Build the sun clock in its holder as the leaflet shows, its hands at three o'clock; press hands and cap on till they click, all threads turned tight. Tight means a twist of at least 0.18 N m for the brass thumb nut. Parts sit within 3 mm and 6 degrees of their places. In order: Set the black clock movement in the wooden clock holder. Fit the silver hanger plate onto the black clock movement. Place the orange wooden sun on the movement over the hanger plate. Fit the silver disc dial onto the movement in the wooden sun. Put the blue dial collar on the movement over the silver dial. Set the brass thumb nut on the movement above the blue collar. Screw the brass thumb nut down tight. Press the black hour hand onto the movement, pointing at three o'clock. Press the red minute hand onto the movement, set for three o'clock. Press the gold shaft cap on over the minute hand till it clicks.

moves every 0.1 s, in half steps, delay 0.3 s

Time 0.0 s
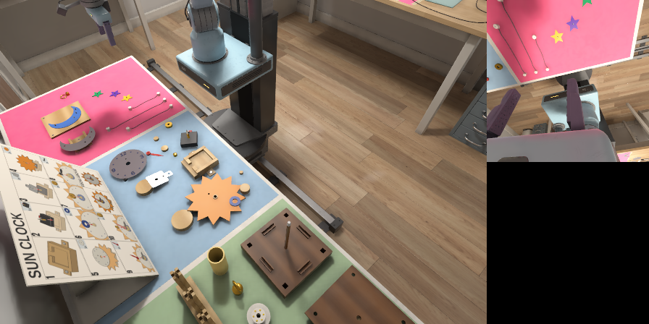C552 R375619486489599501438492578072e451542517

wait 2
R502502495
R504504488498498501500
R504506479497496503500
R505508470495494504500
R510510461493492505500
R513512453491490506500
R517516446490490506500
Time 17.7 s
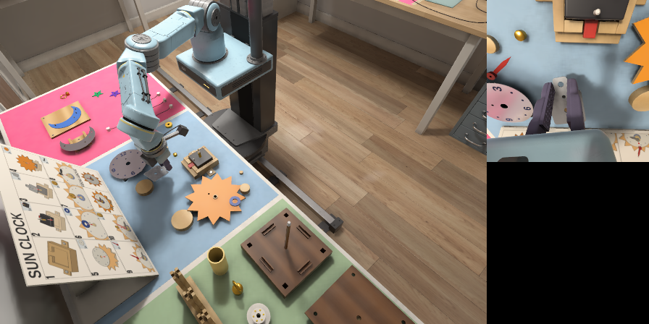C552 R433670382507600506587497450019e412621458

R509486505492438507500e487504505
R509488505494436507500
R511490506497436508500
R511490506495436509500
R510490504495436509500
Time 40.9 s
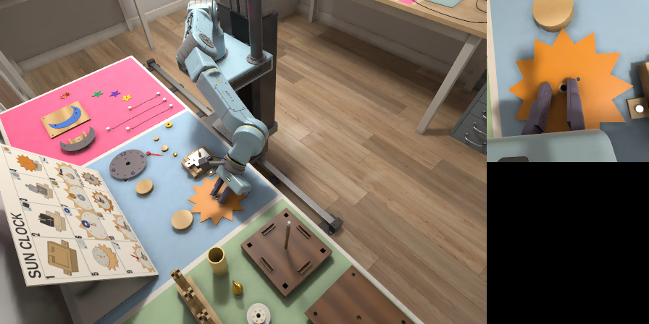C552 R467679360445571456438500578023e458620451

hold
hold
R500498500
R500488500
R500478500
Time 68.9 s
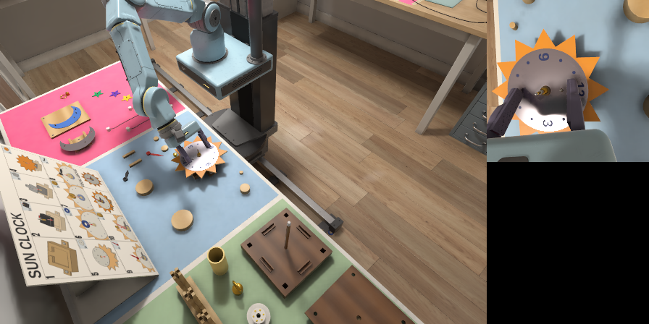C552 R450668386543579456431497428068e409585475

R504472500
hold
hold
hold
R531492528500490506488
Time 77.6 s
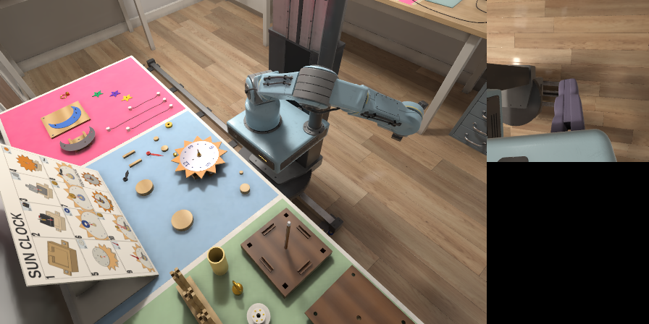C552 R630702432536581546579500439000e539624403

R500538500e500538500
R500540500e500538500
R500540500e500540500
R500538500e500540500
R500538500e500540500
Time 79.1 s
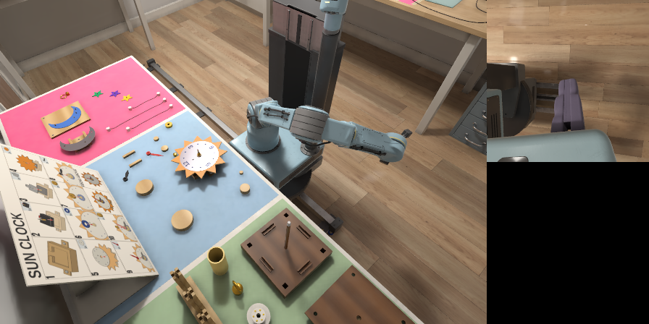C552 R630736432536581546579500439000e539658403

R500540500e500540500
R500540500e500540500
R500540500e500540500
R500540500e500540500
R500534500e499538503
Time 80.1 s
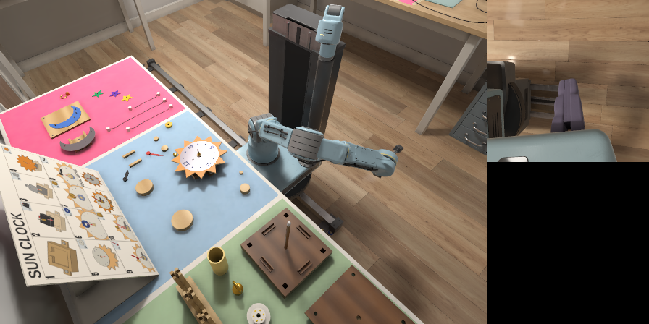C552 R630756432536581546579500439000e539678404

hold
R470532484498498501500
R443564471
R440584468498498501500
R449590475
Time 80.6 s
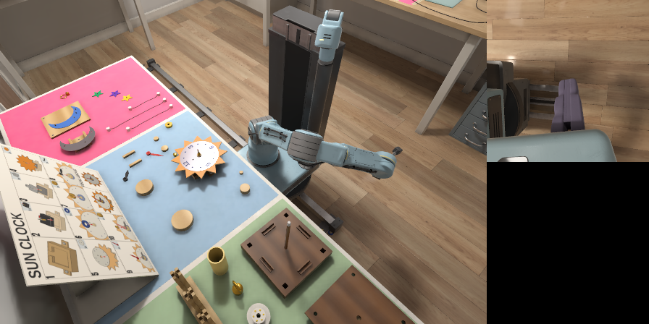C552 R629757432535582546579500439000e538680403

R454596478499498503500e488552466
R459600478499498503500e493558466
R463600483e499558470
R465602482498498501500e501560471
R467602483496498501500e502564473
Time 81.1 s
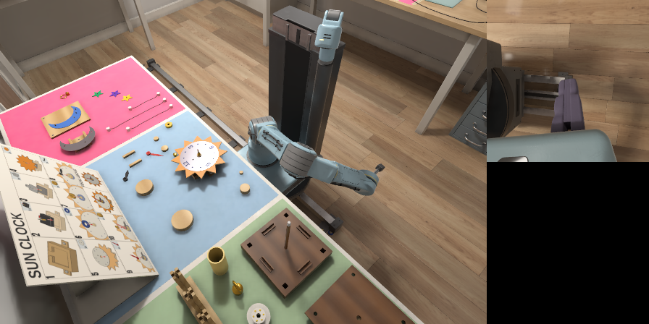C552 R615781424534583545581500441000e533692394

R468600485
R468602485
R470604484
R472604485499498503500
R473600487
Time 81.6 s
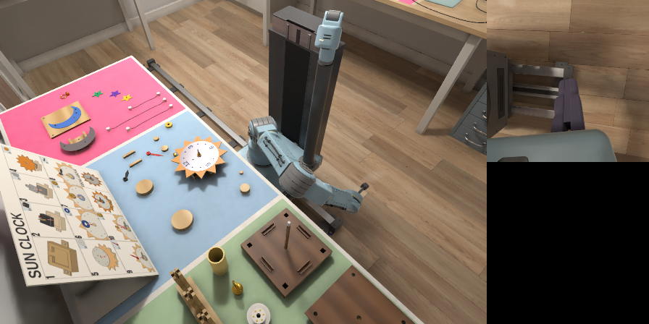C552 R605811420533583545581499442000e533710386

R476598488
R478594489498500501500
R481584490
R484576492
R484572492498500501500e488566498
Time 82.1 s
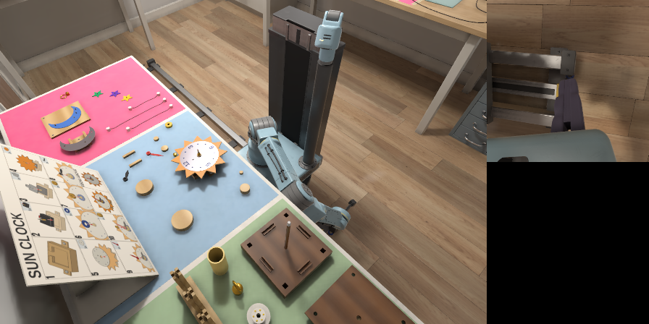C552 R599836416531584545582500443000e533731383

R484572493
R486570493
R487568494498498501500
R492542497
R497514499500500500500
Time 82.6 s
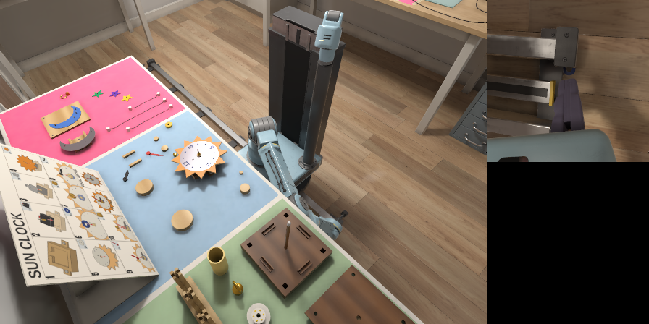C552 R594857414531584544582500443000e531750383

hold
hold
R504526509506514498500
R507550519509528494500
R508554520506526493500
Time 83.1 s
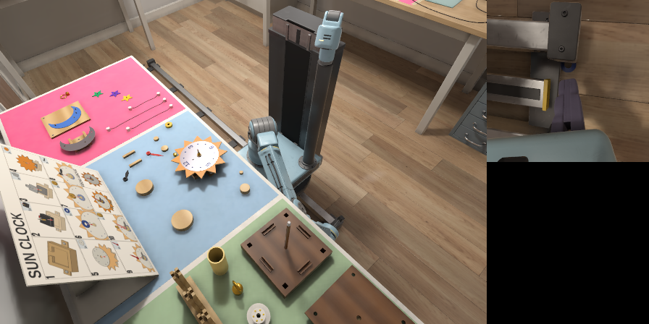C552 R593864413531584544582500443000e531755383

R510544513505516496500
R508534510
R505526507
R503518503
R502512499
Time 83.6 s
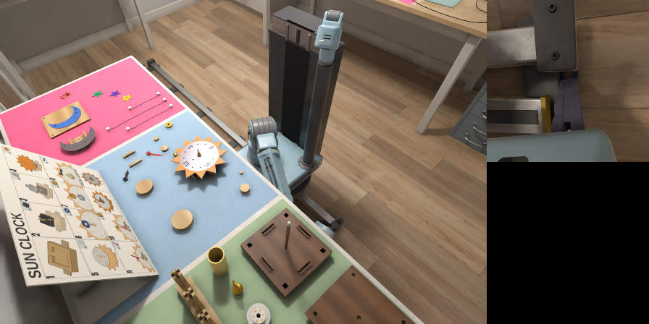C552 R595876417541581542572500430000e527769386

R500508500
hold
hold
R499504492
R500504483
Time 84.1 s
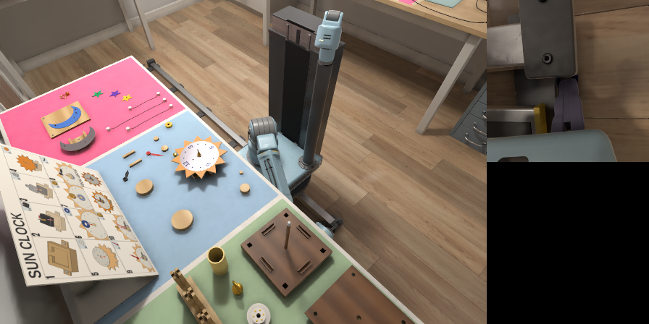C552 R596879418541581543572500430000e528772387

R499504477
R500504478
R499504477
R500502478
R500500478
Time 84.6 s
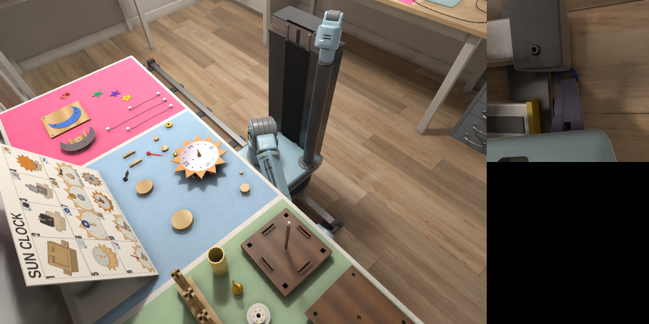C552 R595879414541581543572501430000e526772387

R500500478
R500500478
R501498480500502500510
R503490486500502500508
R506482493500500500521
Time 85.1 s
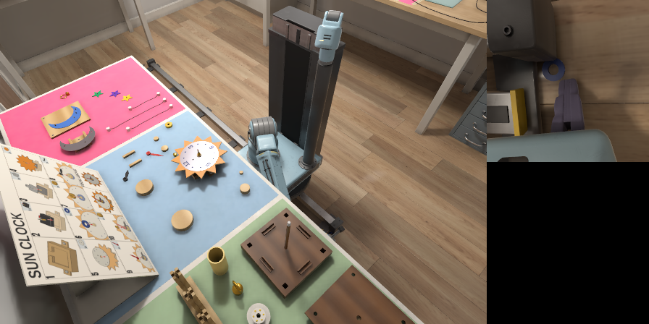C552 R596879408541581542572500430000e525774387

R511482496
R516484496500500500531
R517486495
R517486495500500500540e504496500
R517486495500500500540e504496500
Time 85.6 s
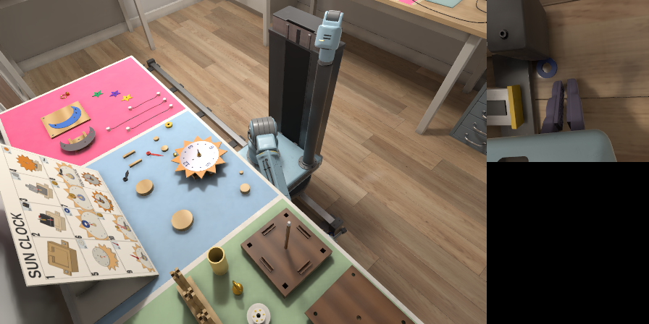C552 R598875405541581542571500430006e526771386

R515488494500500500540e511494500
R509492496500500500530
hold
hold
hold
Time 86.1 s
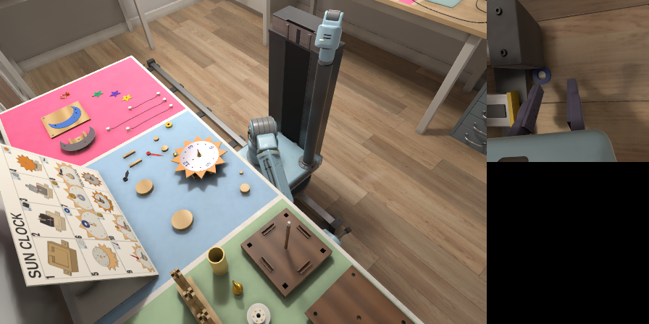C552 R602872404541581542571500430050e528769386

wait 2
R496492510492474501490
R490484519486446503482
R489484520485436506500
R489490520490436506484
R489496522493434505500
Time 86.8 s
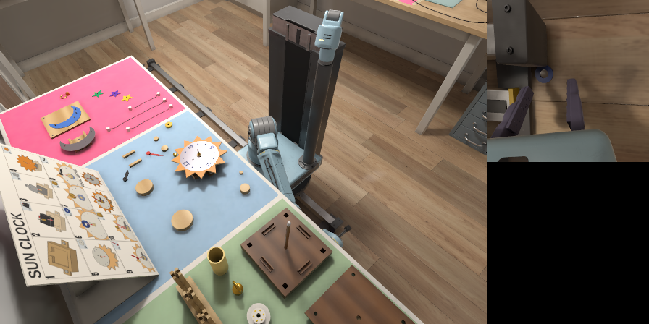C552 R600870407529584546587498450036e533765386

R487502522497434503491
R487508520500434504500
R489512520503434503494e549516525
R489518522508434503500e550528532
R489522520510442503500
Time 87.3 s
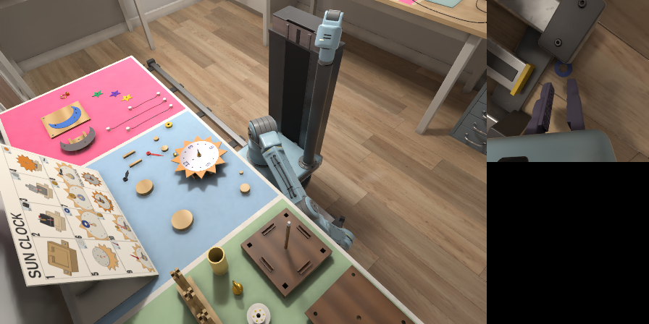C552 R597870412499587550600499503018e547762390

R494516511507462501500
hold
R500500500
hold
R500502500
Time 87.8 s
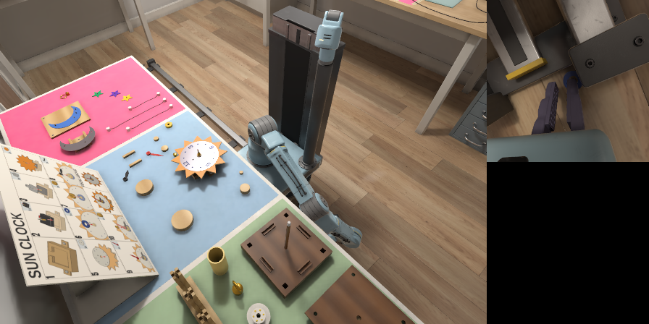C552 R595874415477584550590499543014e556768397

R499514503
R496528506
R496526506
R501516502
R504508494
R506506487
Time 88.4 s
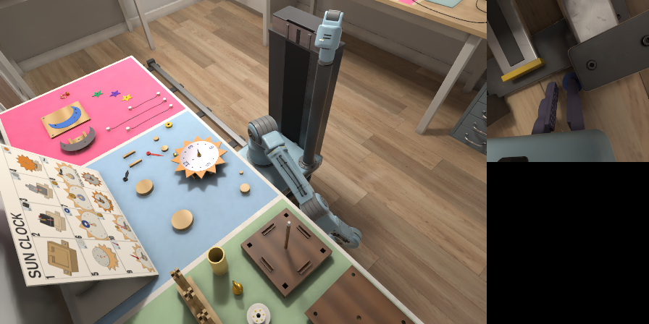C552 R595878416477584550590499543014e557771398

R507502480
R507500480
R507500480
R508498482498500501505
R508490488
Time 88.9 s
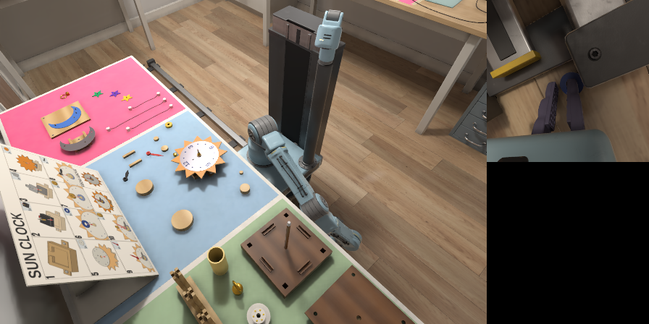C552 R596879413477584550590499543014e558774400

R510480498500500500519
R516476507
R522478513500500500527
R528480515
R528482515
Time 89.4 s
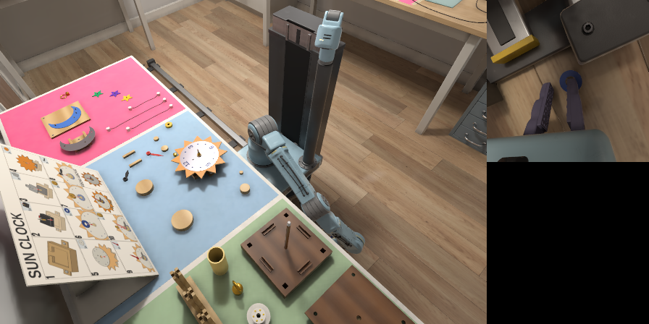C552 R598876410477584549590500543031e559771400

R515488509
hold
R500500500
hold
R500504500500500500490
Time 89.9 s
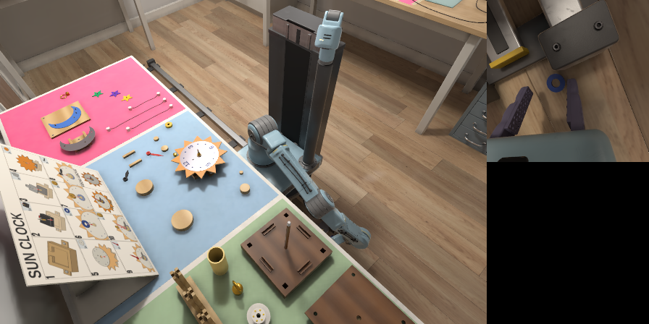C552 R604872414477584549590500543052e563769401

R492522501
R486540502500500500489
R487538501
R492524501
R497512499
hold
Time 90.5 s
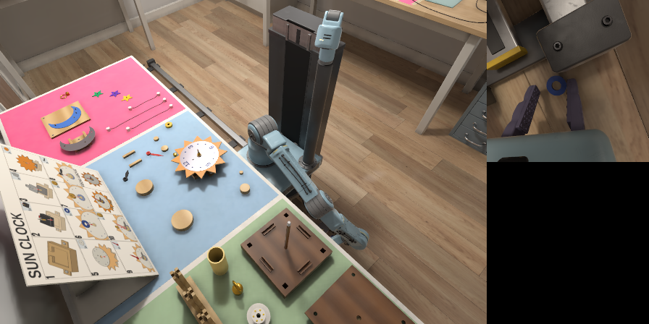C552 R602878414477584549590500543041e562774403

hold
R500500500500500500489
hold
hold
hold
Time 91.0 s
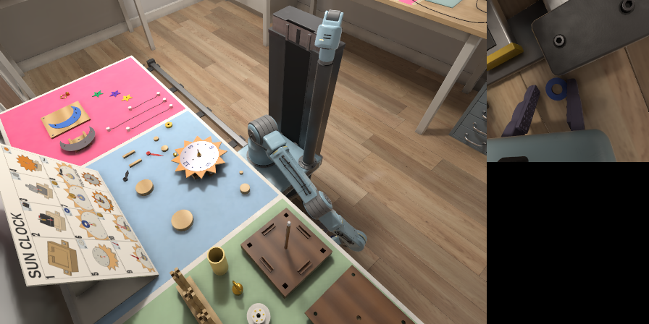C552 R601880414477584549590500543038e562775404

R500500500500500500492
hold
hold
hold
R500498500500500500504
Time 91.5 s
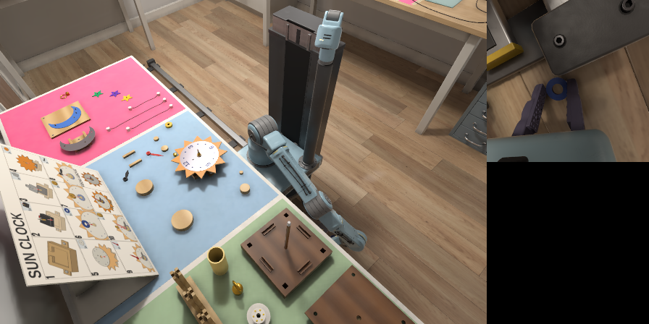C552 R601880414477584549590500543031e562775404

R500490500
R500480500
R500468500e490474480
R499464498
R499476498
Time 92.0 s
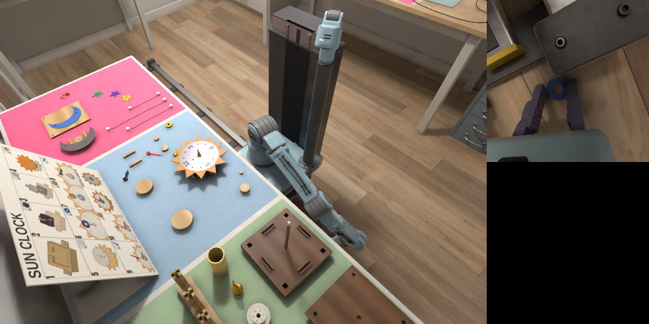C552 R601878414477584549590500543030e562773402

hold
hold
hold
R500498500
R500494500e500494500
R500488500e501488502
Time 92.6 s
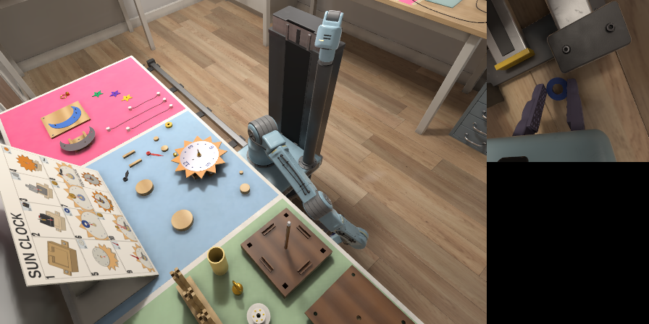C552 R601873414477584549590500543030e560769400

R500482500e501482502
R500476500e500476500
R500468500e500468500
R500462500e500462500
R500456500e499456498
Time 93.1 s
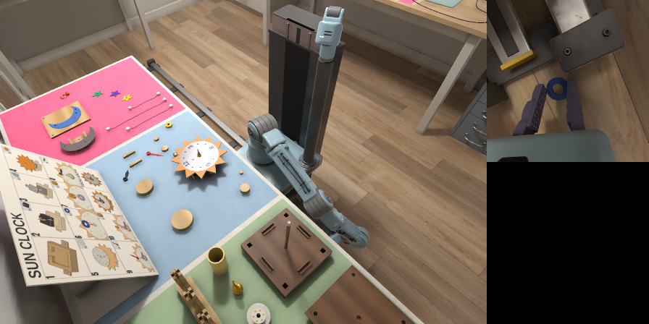C552 R601869414477584549590500543030e560765400

R500452500e499452496
R500452500e499452496
R500456500e499456498
R500462500e500462500
R500462500e500462500
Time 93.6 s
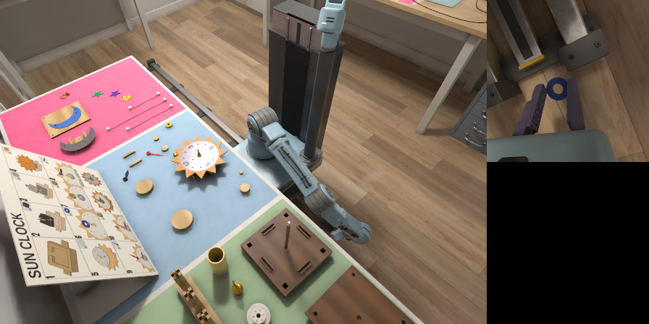C552 R601857414477584549590500543030e560753399

R500464500e501464502
R500460500e500460500
R500458500e500458500
R500458500e500458500
R500458500e500458500
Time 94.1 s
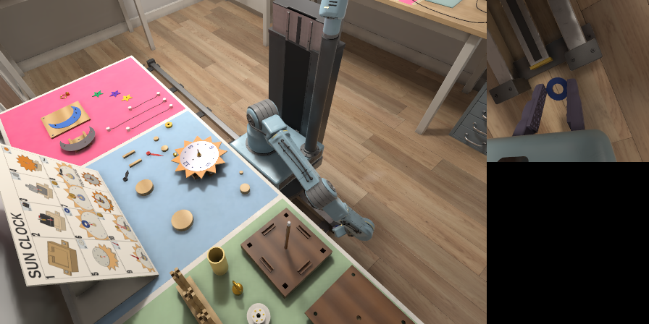C552 R601846414477584549590500543030e560742399

R500458500e500458500
R500460500e501460502
R500460500e501460502
R500458500e500458500
R500460500e500460500
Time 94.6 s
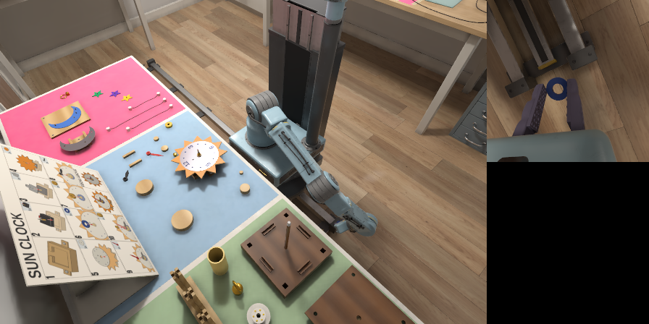C552 R601835414477584549590500543030e560731399

R500458500e499458498
R500462500e500462500
R500462500e500462500
R500462500e500462500
R500460500e500460500
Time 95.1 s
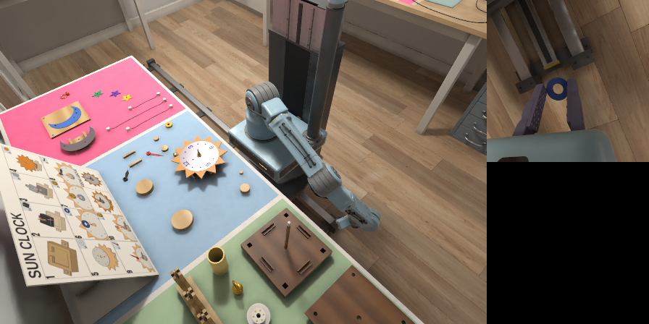C552 R601823414477584549590500543030e560720399

R500460500e500460500
R500462500e500462500
R500464500e501466502
R500460500e501460502
R500456500e500456500
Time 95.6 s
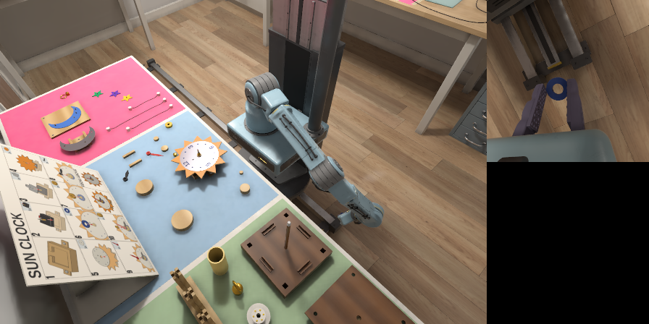C552 R601812414477584549590500543030e560709399

R500456500e500456500
R500456500e500456500
R500458500e500458500
R500458500e500458500
R500456500e500456500
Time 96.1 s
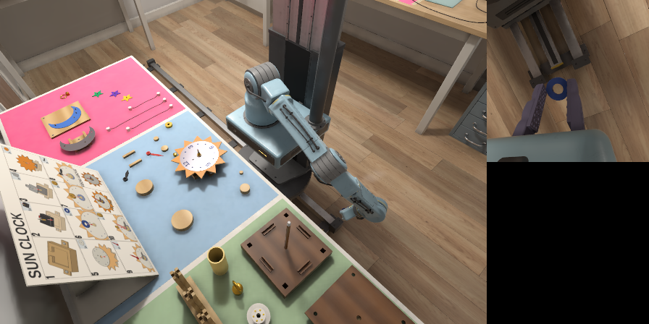C552 R601801414477584549590500543030e560698399

R500454500e500454500
R500456500e500456500
R500460500e500460500
R500462500e500462500
R500462500e500462500
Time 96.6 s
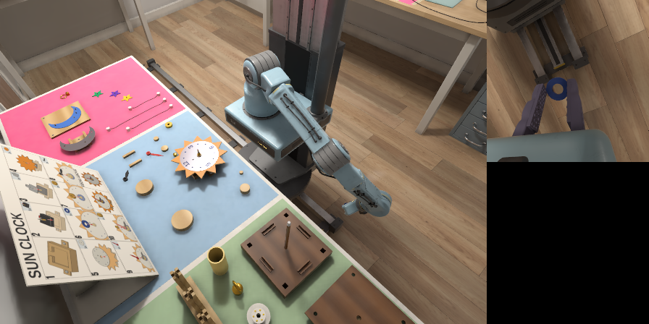C552 R601790414477584549590500543030e560686399

R500460500e500460500
R500460500e500460500
R500464500e501464502
R500470500e501470504
R500476500e502476506
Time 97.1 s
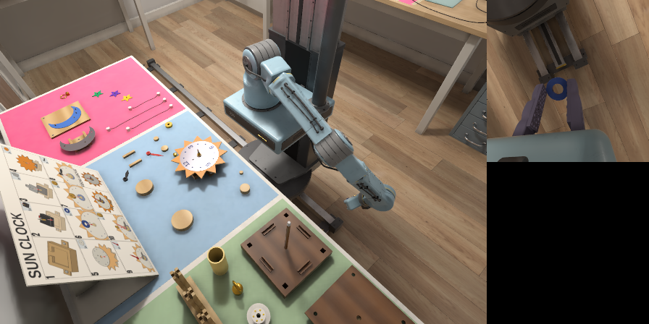C552 R601779414477584549590500543030e560675399

R500482500e501482504
R500488500
hold
hold
hold
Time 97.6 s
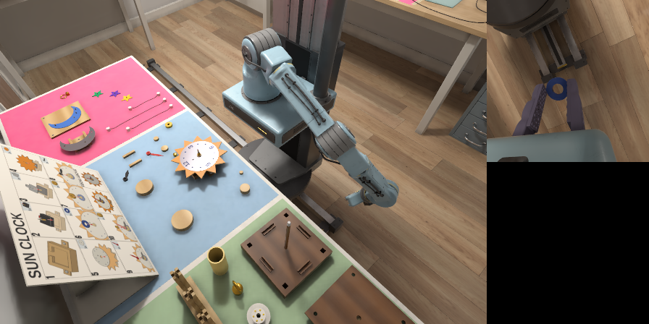C552 R601773414477584549590500543030e560669400

B500499500
B500494500
B500486500
B500475500
B499466500
B498456500
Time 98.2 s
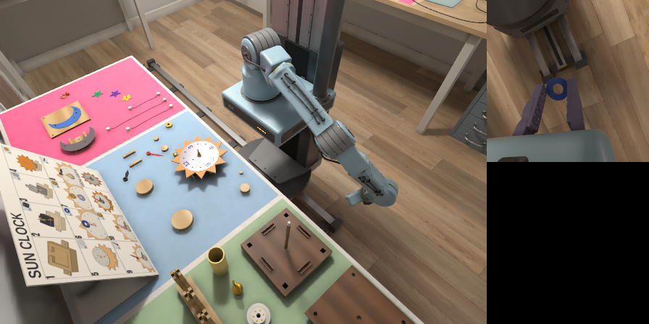C552 R599773417477584549590500543030e559669402

B498449500
B499443500
B499439500
B498437500
B498435500
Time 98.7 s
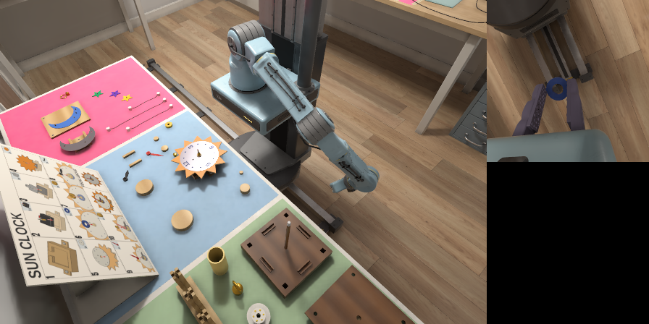C552 R582773437477584549590500543030e543669421

B498434500
B498437500
B498440500
B498445500
B499452500
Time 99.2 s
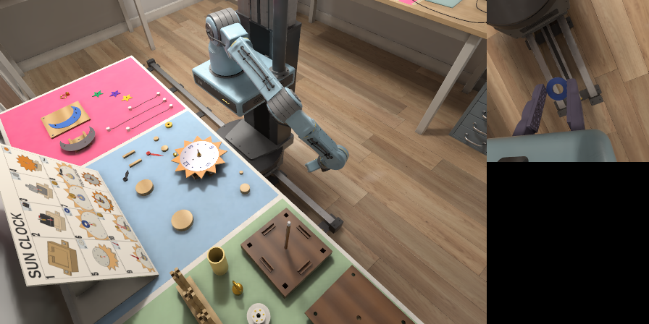C552 R560773464477584549590500543030e521669448

B499460500
B499469500
B500478500
R500500500 B500489500
hold
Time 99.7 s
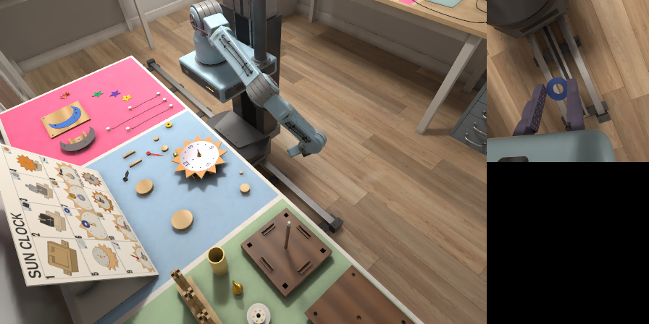C552 R547773481477584549590500543030e506669467

hold
hold
hold
hold
R500454496500514500500
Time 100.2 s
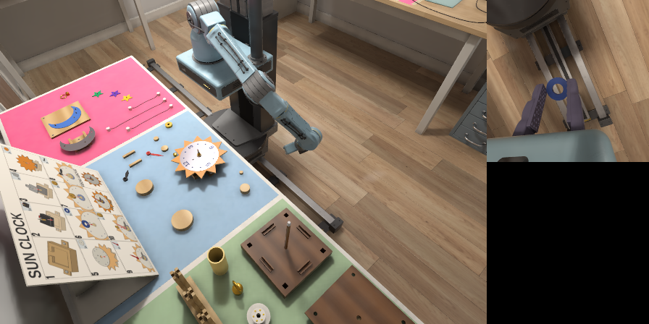C552 R545773483477584549590500543030e504669469

R501406491500530500500
R500382483500536500500
R498388486502536499500
R498386484502536499500e439408462
R496388484502536499500e440414468
R493388481500534500500e439410477
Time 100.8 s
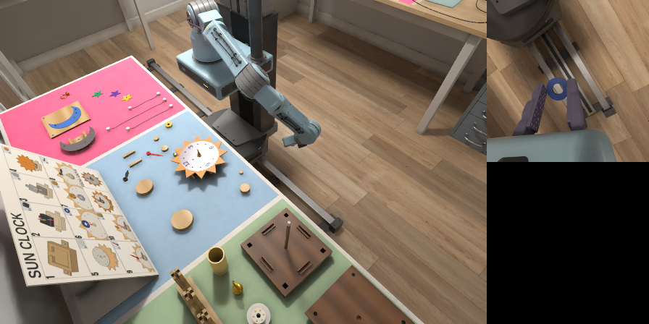C552 R545754481487584553597500523030e495649459

R491388478500536500500
R489394478502536499500
R488390475502536499500
R484390472502534499500
R481394469502534499500e434420507
